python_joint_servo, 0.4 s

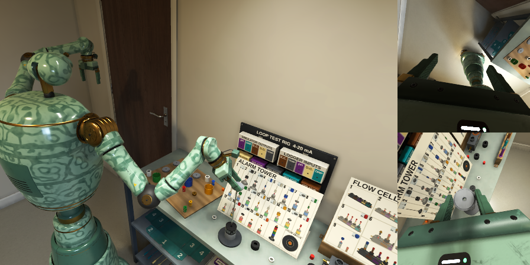R joints -7 42 65 105 58 -120 -116, 211 -763 316, 18 -64 -75, -96 -28 0, 49. L joints 130 37 -111 71 160 -126 76, 518 287 507, 0 0 -100, 0 -100 0, 110. Torso joints 420. Base. Camera -561 -900 943, 82 34 -46, 40 -91 4
right.servo_j([-0.127, 0.740, 1.135, 1.839, 1.012, -2.092, -2.017])
right.gripper.move(0.049)
left.servo_j([2.266, 0.650, -1.939, 1.242, 2.796, -2.196, 1.318])
left.gripper.move(0.110)
torso.move(0.420)
base.move(0.000, 0.000, 0.000)

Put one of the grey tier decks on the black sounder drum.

right.servo_j([-0.161, 0.696, 1.120, 1.835, 0.955, -1.998, -2.050])
right.gripper.move(0.045)
